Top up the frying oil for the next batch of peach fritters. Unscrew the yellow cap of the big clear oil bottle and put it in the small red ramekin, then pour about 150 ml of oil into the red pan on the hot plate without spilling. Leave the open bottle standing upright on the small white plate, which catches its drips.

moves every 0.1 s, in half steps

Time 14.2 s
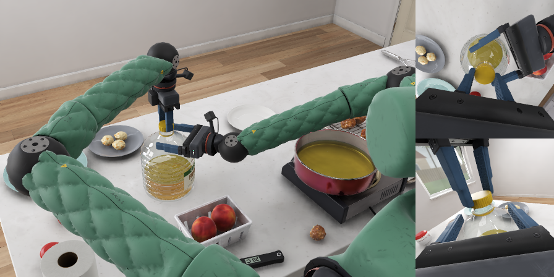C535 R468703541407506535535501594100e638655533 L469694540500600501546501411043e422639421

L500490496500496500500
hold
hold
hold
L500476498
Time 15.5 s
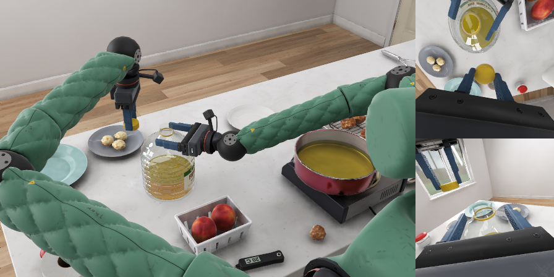C535 R466700541407504535536500593085e637656533 L443685527500600501485501401043e410636403

R490474506504502506500 L417526456498600502500
R494478504504500506500 L421540459498600502500
L425550461500600502500
R502496498 L429556463500598500500
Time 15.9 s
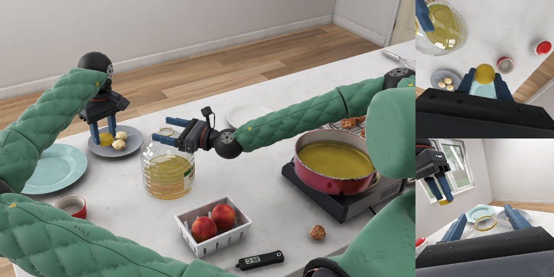C535 R464697542407500536536499593085e636657533 L426693518499600501423500436043e404641392

L431562463500600500500e488534478
L429564463500600502500
L433562465500600502500
R502496498 L435564467500600500500
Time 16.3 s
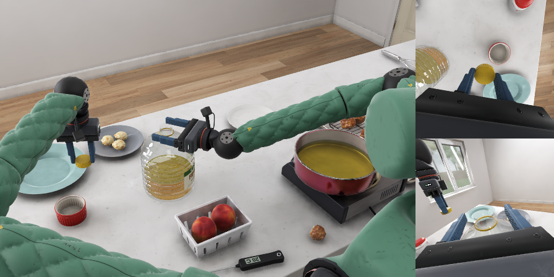C535 R464697542407500536536499593085e636657533 L411707511500600500400500501043e401647383

L439572469500602500500
L448580473500602502500
L464584479500598502500e504540508
L478584486500586502500e506534512
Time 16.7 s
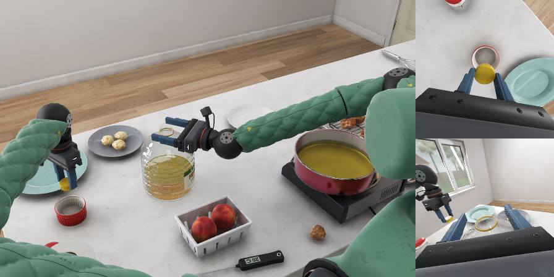C535 R464697542407500536536499593085e636657533 L400724505500600500426500567043e399654378

L490574492500566502500
L498554498500542500500
L502522500500520500500
L504508498
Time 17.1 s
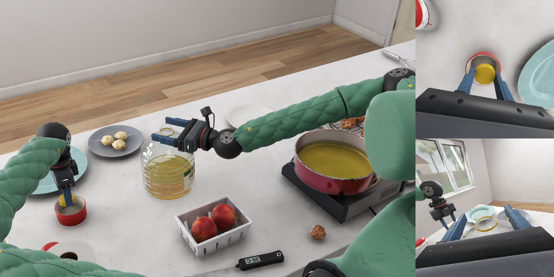C535 R464697542407500536536499593085e636657533 L398736505500600500453500588043e399658378

hold
hold
hold
L502496500
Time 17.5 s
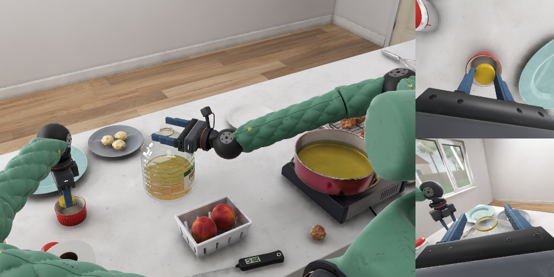C535 R464697542407500536536499593085e636657533 L398736504500600500453499588043e399659378

L504496500
R504498500 L506494502
hold
hold
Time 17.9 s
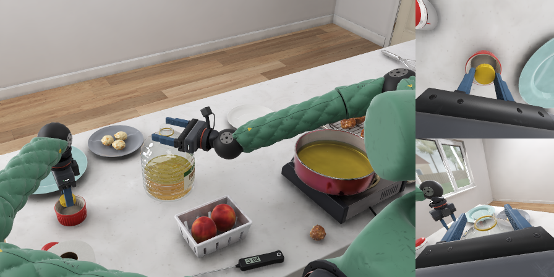C535 R464697542407500536536499593085e636657533 L398736505500600500453500588043e399658379

hold
R504496498500500500490 L504512498
R506498500 L504526496
R506498500 L506534496500502500500
L504530498
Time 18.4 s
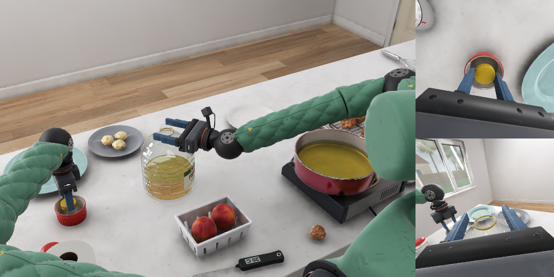C535 R465697543407500536536499593075e636657533 L399741505500600500453500589043e400661379

L504526498
R504496498500500500485 L504520498
L504518498
L504516498
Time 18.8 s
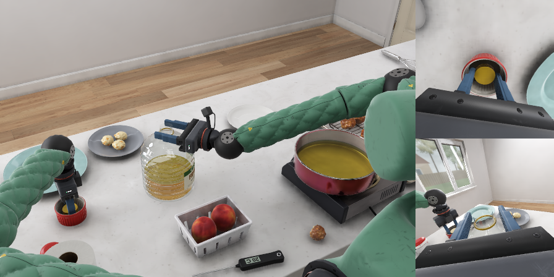C535 R465697542407501536536499593060e637657533 L399746505500600500454500589043e400663379

hold
L504500500
hold
R502496498500500500460 L502496498500500500514
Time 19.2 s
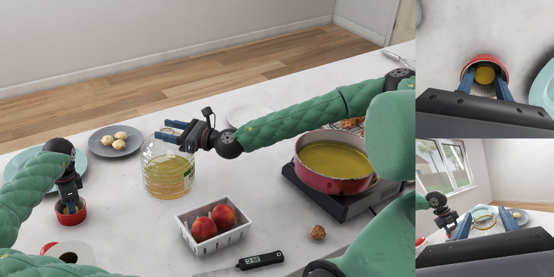C535 R465697542407501536536499593060e637657533 L399748505500600500454500589043e400664379

R502496498500500500460 L502496498500500500505
R504496498500500500460
R504496500500500500460
R504498502500502500462
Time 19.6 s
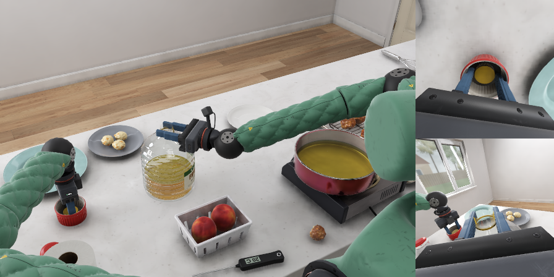C535 R465697542407501536536500593037e637657533 L399748504500600500454500589048e400664379

hold
R502498500502500500500
hold
hold
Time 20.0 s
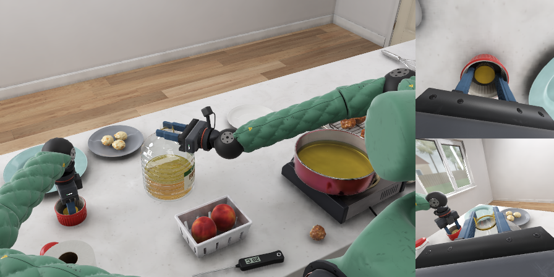C535 R465697542407501536536500593037e637657533 L399748504500600500454500589048e400664380

hold
hold
hold
hold
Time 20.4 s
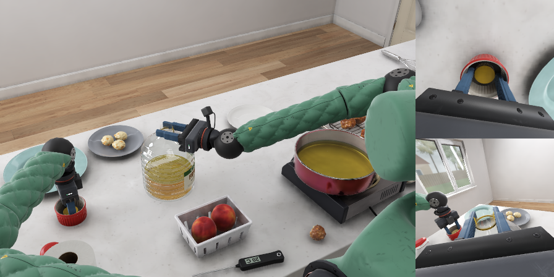C535 R465697542407501536536500593037e637657533 L399748505500600500454500589048e400664380

hold
hold
L504476498
L504456496
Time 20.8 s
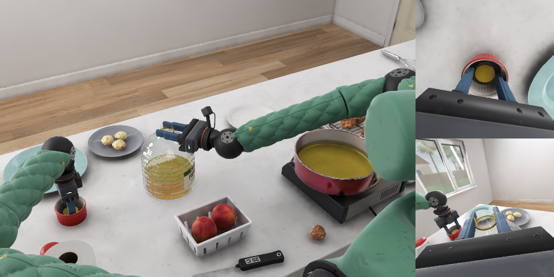C535 R465697542407501536536500593038e637657533 L399745504500600500454500589048e400664379

L502436498
R504494500 L502428498500500500517
R504480500e484494500 L502420498
R504462500e488474502 L500416496500500500540
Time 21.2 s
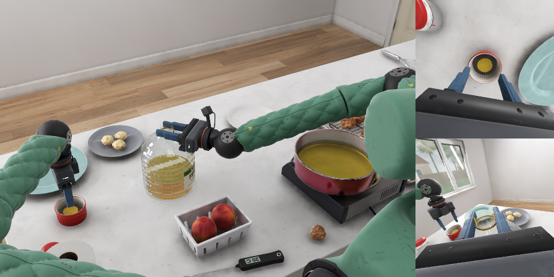C535 R465697543407501536536500593038e637657533 L399731504500600500454500589075e399658377

R502436498e490462502 L486418490500500500531
R502422494 L470430479500500500524
R502420496 L466440477
R502442498 L474464480
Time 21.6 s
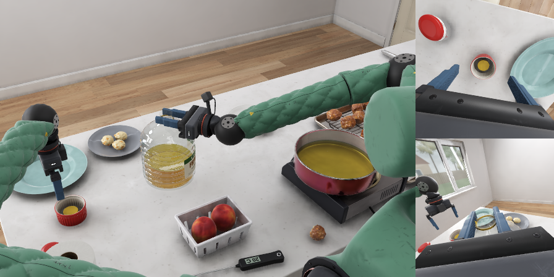C535 R465684542407502536536500593038e637646533 L393718501500600501454499589110e397652373

R502466500 L488480492
hold
hold
hold
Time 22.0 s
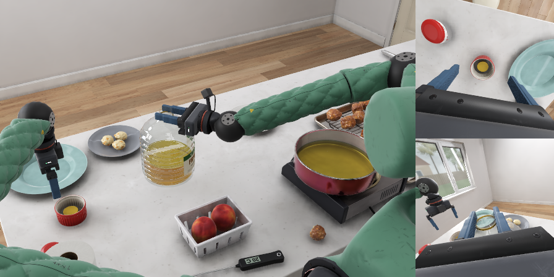C535 R465683543407501536536500593038e638645533 L391718501500600500454500589110e397651372

hold
R502488494
R502488494
R502488492 L504496496
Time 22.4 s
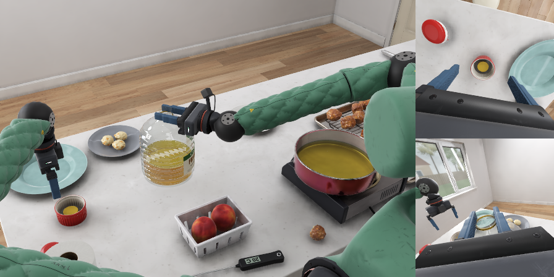C535 R464682542407501536536500593038e637645533 L391717500500600501454500589110e397651372

L504496496
hold
hold
hold
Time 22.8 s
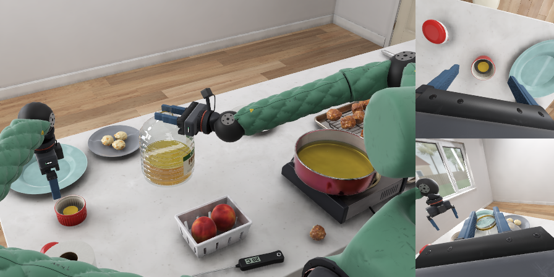C535 R464682542407501536536500593038e637645533 L392717500500600500454500589110e397651372

R512474498502508502500
R522456500502516502500
R530436501500524502500e488454498
R540422501500530504500e488450496
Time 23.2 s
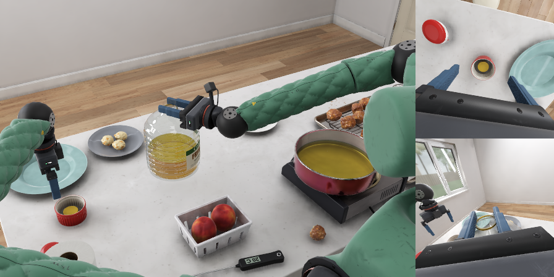C535 R469674542412502548548498588038e638636533 L392717500500600500454500589110e397651372

R550412503500538506500e492454496
R562412505500546506500e486458494
R564422505500546508500e486470496
R562440505500542508500e480482496
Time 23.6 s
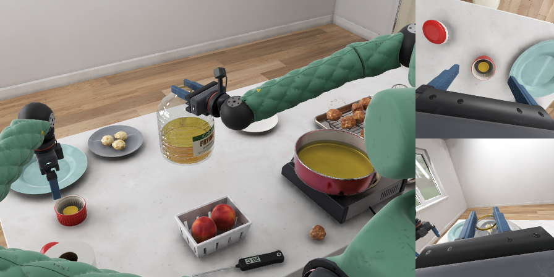C535 R481659543431502572572497569038e638624531 L392717500500600501454500589110e397651372

R564448505500542508500e478490498
R566456503502544508500e476494500
R572460501502546508500e472496499
R574464499502546508500
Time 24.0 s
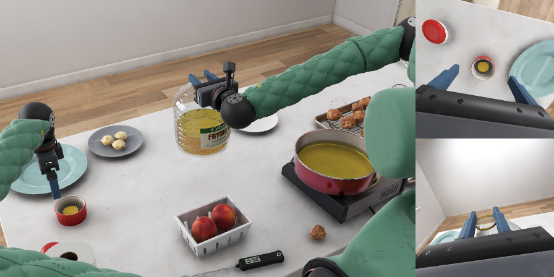C535 R495652544457501590590497543038e636619530 L392717500500600500454500589110e397651372

R578466499500546508500
R580470499502546510500
R580474499502540514500
R582478500500532518500e512516504 L504496500
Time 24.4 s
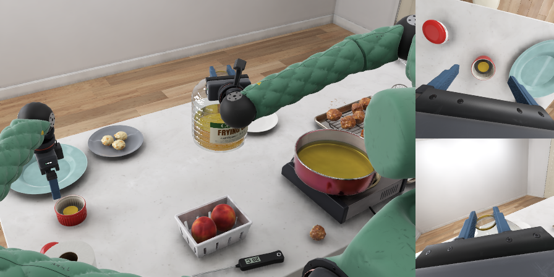C535 R510648544485500599599502515037e635618530 L392717500500600501454500589110e397651372

R590482502497522528500e540526505
R596484504499514536500e560534503
R600492506499506542500e582546502
R598498504497502540500e590550498
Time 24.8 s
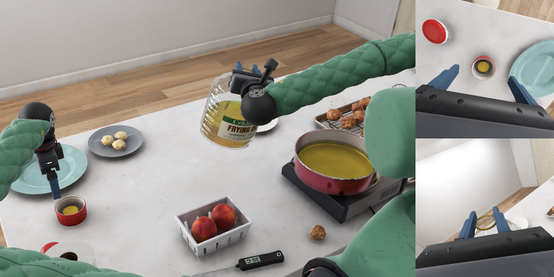C535 R529647545493500600596528507038e648624530 L392717500500600500454500589110e397651372

R600508504497502542500e594554494
R598516504499502542500e590550488
R592520506501502542500
R590520506499502542500
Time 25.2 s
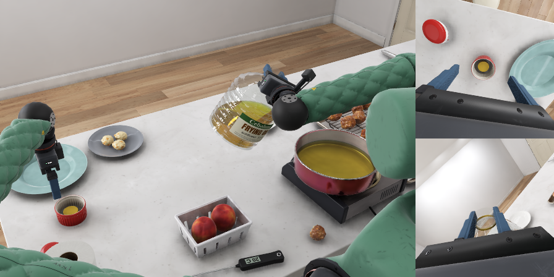C535 R548651546493499600584554506038e669633528 L392717500500600500454500589110e397651372

R588518504497500544500
R582516504497500544500
R580520503497502546500e581544471
R576524503499502546500e573538469
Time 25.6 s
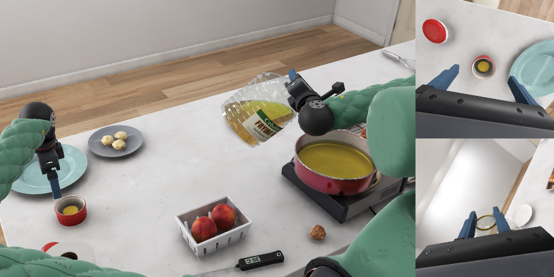C535 R565656548493500600565576504038e689643522 L392717500500600500454500589110e397651372

R574532501499500548500
R568540501497500548500
R560538501497502544500
R552536501497502542500
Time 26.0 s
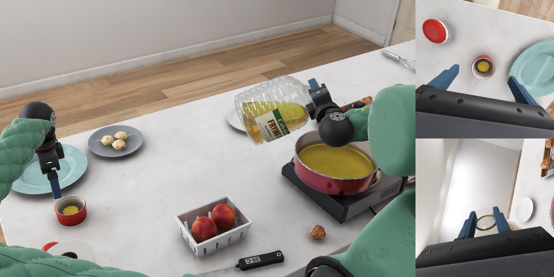C535 R578665549493499600540591503038e704650513 L392717500500600500454500589110e397651372

R544536501497500538500
R540536499499500536500
R534536499499500536500 L500496496
R530536499497500536500
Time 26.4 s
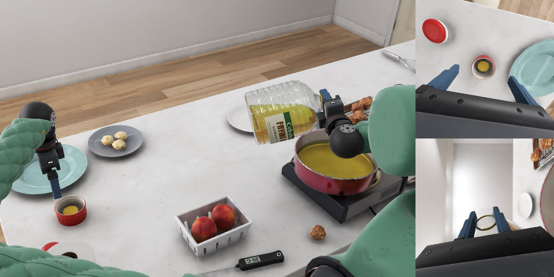C535 R586674549493499600520598502038e713656507 L392717500500600500454500589110e397651372

R526532498497500532500
R520522498500502526500
R510510498500502520500e498506504
Re492502508
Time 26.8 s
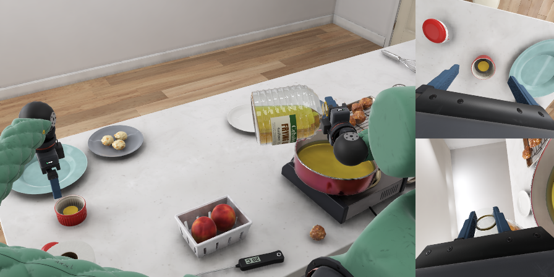C535 R589680550494500600511599501038e717658504 L392717500500600500454500589110e397651372

hold
hold
hold
R500492496
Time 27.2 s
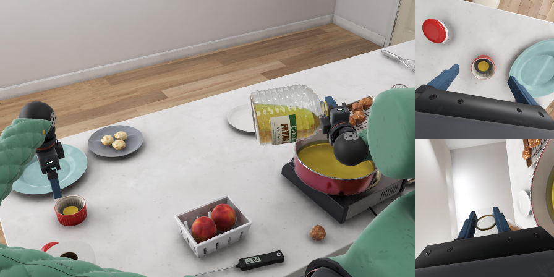C535 R589680550494500600511599501038e717658504 L392717500500600500454500589110e397651372

hold
hold
hold
hold
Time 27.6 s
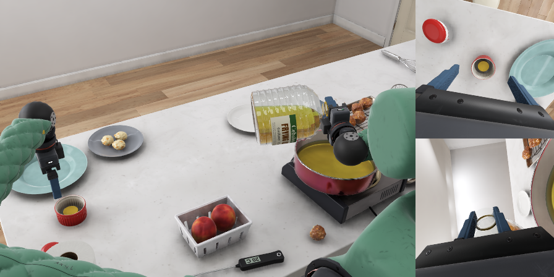C535 R589680550494500600511599501038e717658504 L392717500500600500454500589110e397651372

hold
hold
hold
hold
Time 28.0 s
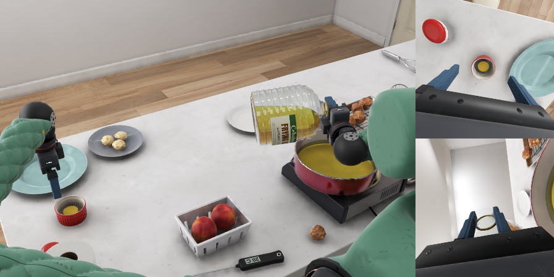C535 R589680550494500600511599501038e717658504 L392717500500600500454500589110e397651372

hold
hold
hold
hold
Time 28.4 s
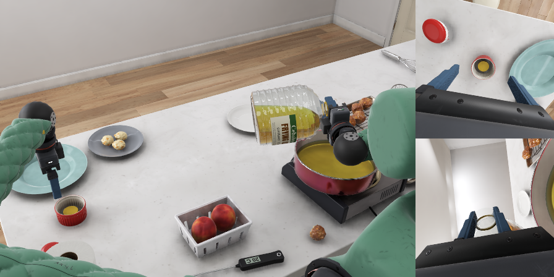C535 R589680550494500600511599501038e717658504 L392717500500600500454500589110e397651372

hold
hold
hold
hold
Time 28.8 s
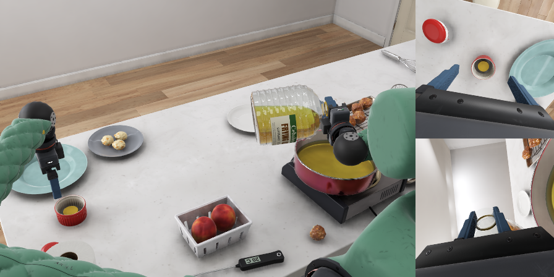C535 R589680550494500600511599501038e717658504 L392717500500600500454500589110e397651372

hold
hold
hold
hold
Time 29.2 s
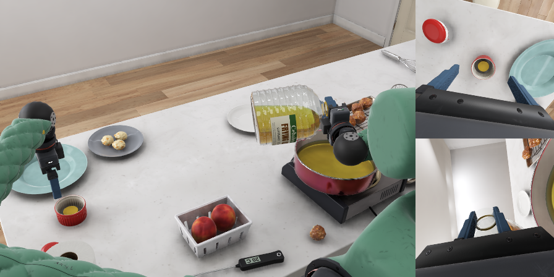C535 R589680550494500600511599501038e717658504 L392717500500600500454500589110e397651372

hold
hold
hold
hold
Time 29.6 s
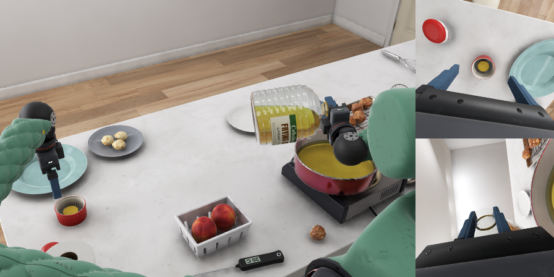C535 R589680550494500600511599501038e717658504 L392717500500600500454500589110e397651372

R502498496500500516500
R506504496500500520500
R508508496500500522500
R508508498500500520500
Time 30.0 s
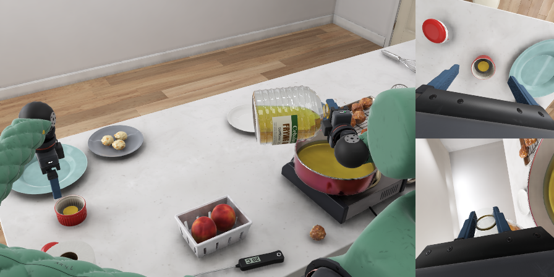C535 R590682550494500600505600500038e718659504 L392717500500600500454500589110e397651372

R506508498500500520500
R506508498502500520500
R506508496502500520500
R506508496500500522500
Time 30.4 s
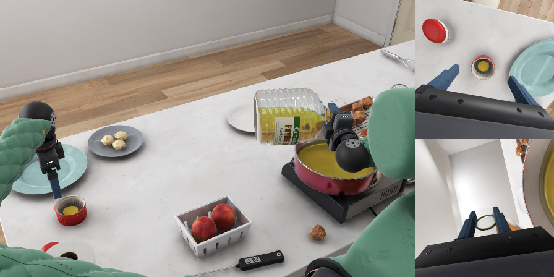C535 R592685550494500600498600500038e719660503 L392717500500600500454500589110e397651372

R508508496500500522500
R508506498500500520500
R504500498500500516500
R502494496
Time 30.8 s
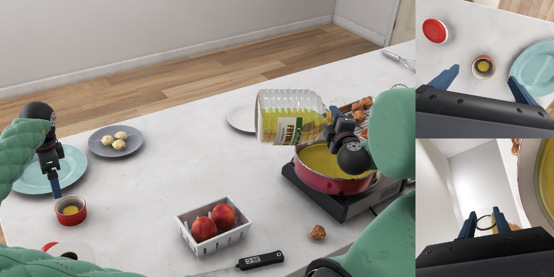C535 R593688550494500600492600500038e720661502 L392717500500600500454500589110e397651372

R500492496
hold
hold
hold
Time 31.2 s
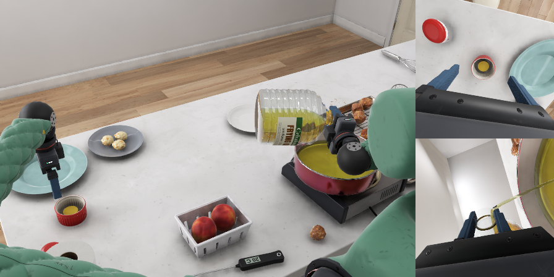C535 R593688550494500600492600500038e720661501 L392717500500600500454500589110e397651372

hold
hold
hold
hold
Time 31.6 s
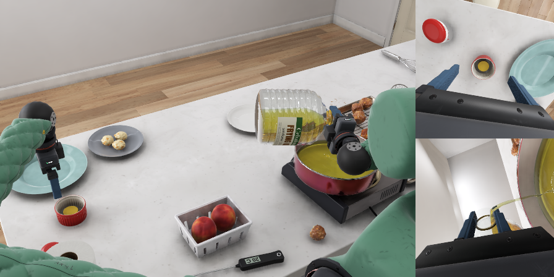C535 R593688550494500600492600500038e720661501 L392717500500600500454500589110e397651372

hold
hold
hold
hold
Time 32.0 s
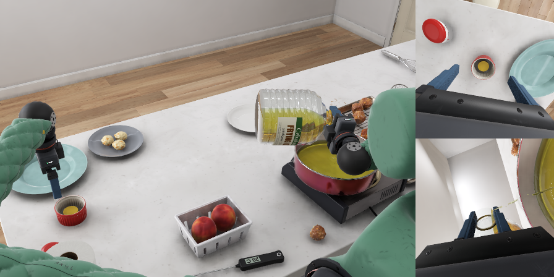C535 R593688550494500600492600500038e720661501 L392717500500600500454500589110e397651372

hold
hold
hold
hold
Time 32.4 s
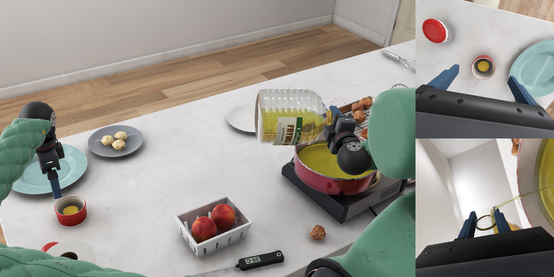C535 R593688550494500600492600500038e720661501 L392717500500600500454500589110e397651372

hold
hold
hold
hold
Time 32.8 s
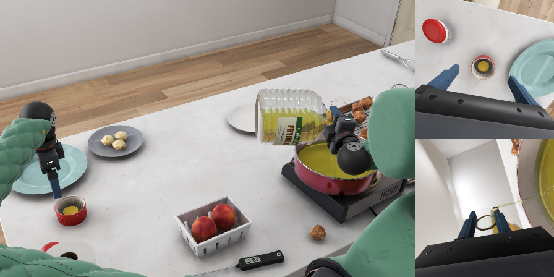C535 R593688550494500600492600500038e720661501 L392717500500600500454500589110e397651372

hold
hold
hold
hold
